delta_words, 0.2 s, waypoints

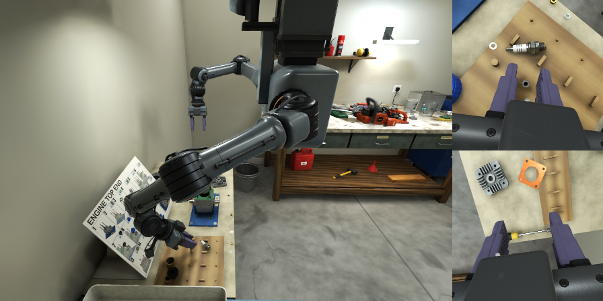R -152 469 1162, 0 97 -26, -100 1 2, 52. L -131 699 596, 57 76 31, 49 -1 -87, 27. Base. Camera 772, 0 46 89, 100 0 0

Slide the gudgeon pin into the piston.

R right 0 L left 1 down 11 near 1 tipaway 0
